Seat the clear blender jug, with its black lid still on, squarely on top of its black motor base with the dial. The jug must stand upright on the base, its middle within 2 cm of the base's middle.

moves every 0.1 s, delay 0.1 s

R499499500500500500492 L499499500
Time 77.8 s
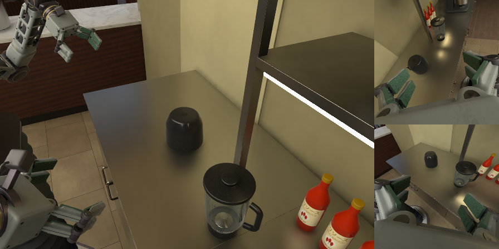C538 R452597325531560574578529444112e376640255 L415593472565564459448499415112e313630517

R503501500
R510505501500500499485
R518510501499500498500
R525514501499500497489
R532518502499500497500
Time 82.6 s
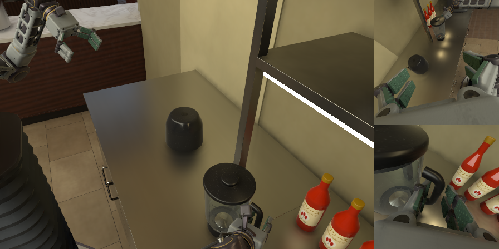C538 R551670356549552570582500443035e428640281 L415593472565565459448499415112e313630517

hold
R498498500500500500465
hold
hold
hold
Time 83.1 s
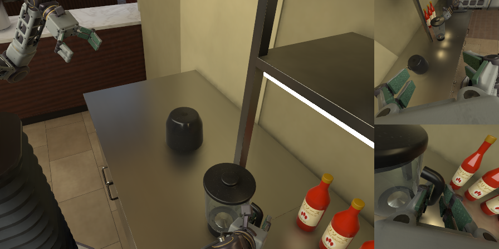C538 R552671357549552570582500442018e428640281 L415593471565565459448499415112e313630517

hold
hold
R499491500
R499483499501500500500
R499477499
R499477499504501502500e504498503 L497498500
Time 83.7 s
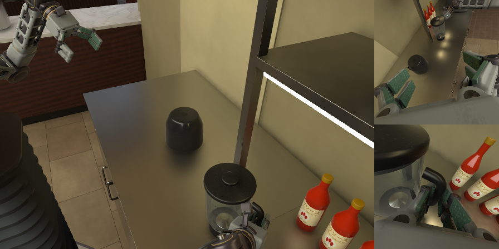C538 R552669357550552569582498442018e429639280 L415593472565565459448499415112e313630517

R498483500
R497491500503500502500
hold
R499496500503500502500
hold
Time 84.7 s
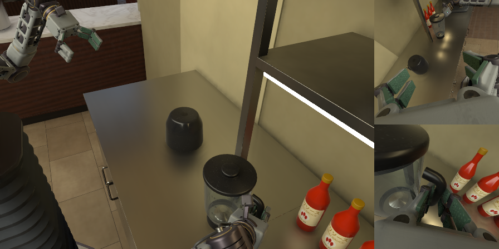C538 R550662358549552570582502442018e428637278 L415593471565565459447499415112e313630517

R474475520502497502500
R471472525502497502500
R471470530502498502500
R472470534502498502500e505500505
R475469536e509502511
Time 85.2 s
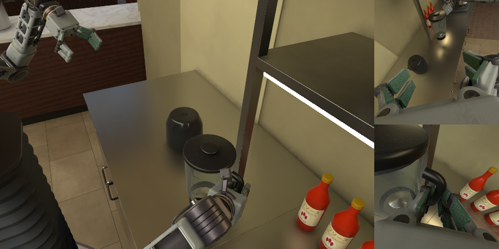C538 R538651368545552573584502446018e427634273 L415593471565565459447499415112e313630517

R477471538503498502500e511503514
R479471540e513503518
R481473540e515504523
R483473542502500502500e517505528
R484475542502501502500e518505532
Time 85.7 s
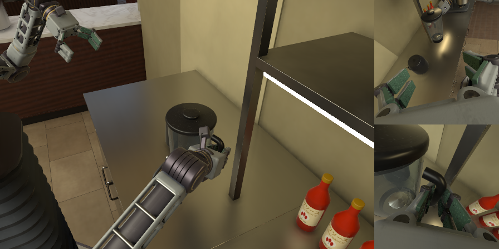C538 R525635392544552574585502448018e432635280 L415593472565565459448499415112e313630517

R486476544e518505536
R489478545503501502500
R491481546503502502500
R492483547
R493487548503501502500
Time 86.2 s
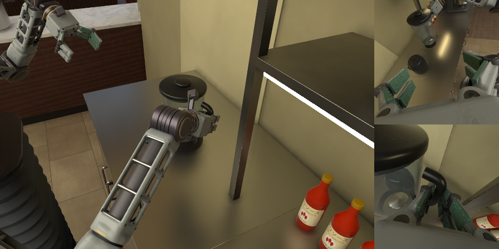C538 R519625417546552572583502445018e441637299 L415593472565565459448499415112e313630517

R495490548503502502500
R496495548502503502500
R496498548502502502500
R496503544503502502500
R498506538503502502500
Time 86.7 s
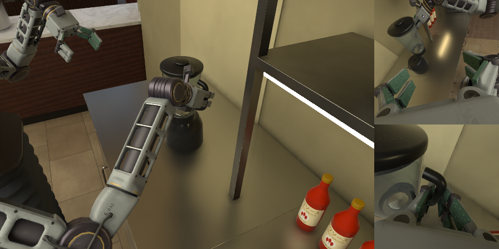C538 R517622445550552569580502441018e447635324 L415593472565565459448499415112e313630517

R498506531503502502500
R498505524
R498504517502500502500
R499502511502500502500e497500517
R499499504
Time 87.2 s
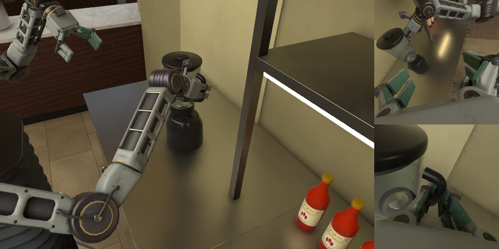C538 R516626462552552568578502438018e446634339 L415593472565565459448499415112e313630517

hold
R498497497
hold
hold
hold
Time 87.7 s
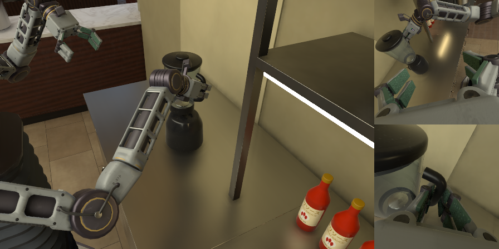C538 R516628464552552567578502438018e445635341 L415593472565564459447499415112e313630517

R499496498
R499496497
hold
R499496497
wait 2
R498497498
R498499498502500500500
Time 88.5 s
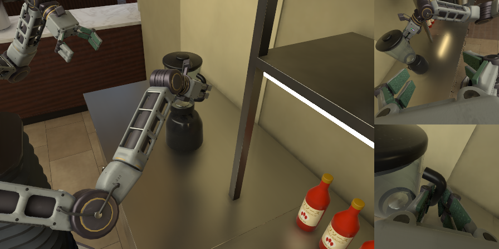C538 R517628464552552567578502438018e445635341 L415593472565564459447499415112e313630517

R498501498
R498501498502500500500
R498500498
R498501498
R498502497
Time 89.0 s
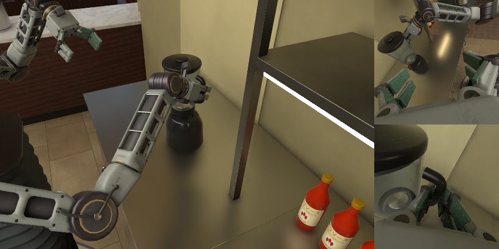C538 R516630464554551567578500438018e445636340 L415593472565564459447499415112e313630517

R498502497
R498502498
R499502498
R499501498
R498501498
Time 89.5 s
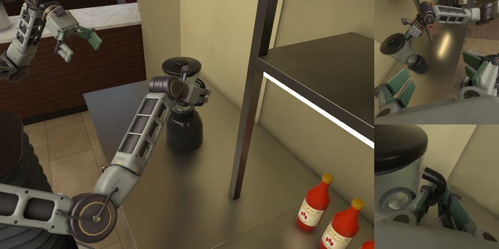C538 R516632464554551567578500438018e444637340 L415593472565564459447499415112e313630517

R498502498
R498504498
R499496498
R499496499
hold
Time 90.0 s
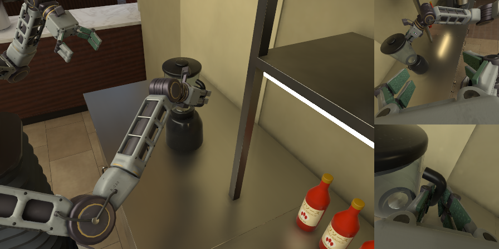C538 R516633464553550568578501438018e444637339 L415593472565564459447499415112e313630517

R498497498
hold
hold
R499498499500500499517
R499498499
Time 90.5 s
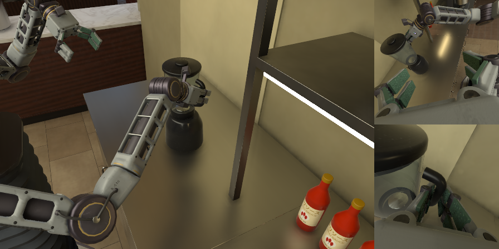C538 R516633464554551567578501438018e444637339 L415593472565564459447499415112e313630517

hold
R499501498500500501500
hold
hold
R497496495
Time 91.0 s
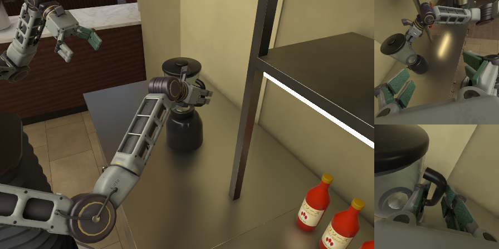C538 R516633464554551567578500438035e444637340 L415593472565564459447499415112e313630517

R493493491
R489489485
R485485480
R483482475
R482481469
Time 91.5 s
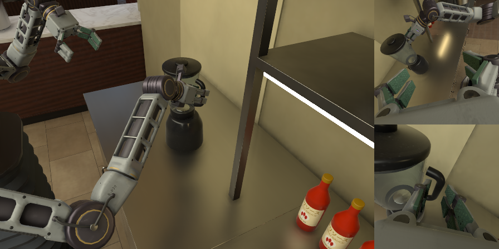C538 R512629459554551567578500438035e444638334 L415593472565564459447499415112e313630517

R482479466500500500519
R484481464
R486483467500500500525
R488486472
R492488478
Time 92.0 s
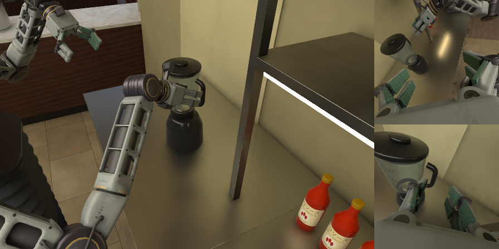C538 R503619441554550567578500437059e444640319 L415593472565564459447499415112e313630517

R494491484
R496494490
R498497495
hold
hold
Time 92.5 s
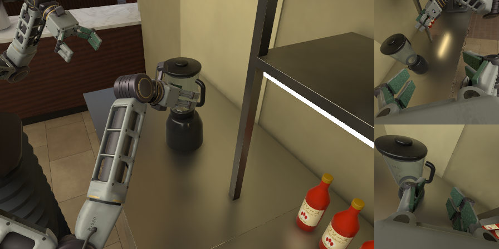C538 R500615434554550567578500437060e443639314 L415593472565564459447499415112e313630517

hold
R499499498
hold
hold
hold
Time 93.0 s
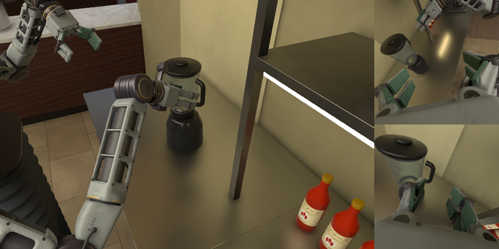C538 R500615434554551567578500437060e443639313 L415593472565564459447499415112e313630517

hold
hold
hold
hold
hold
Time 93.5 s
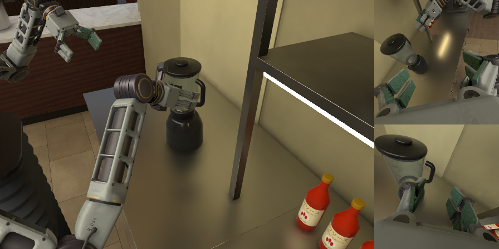C538 R500615434554551567578500437060e443639313 L415593472565564459447499415112e313630517

done
